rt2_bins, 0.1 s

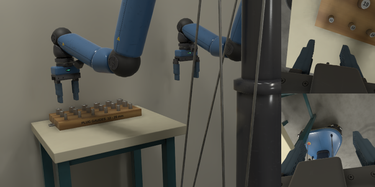R 525 -182 140, 0 0 -100, 0 -100 0, 94. L 485 376 122, 0 0 -100, 18 -98 0, 52. Base. Camera -715 649 358, 89 -42 -19, -44 -90 -5

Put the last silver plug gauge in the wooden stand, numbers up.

0 128 128 128 128 128 128 0 125 127 129 128 128 128 5 128 128 128
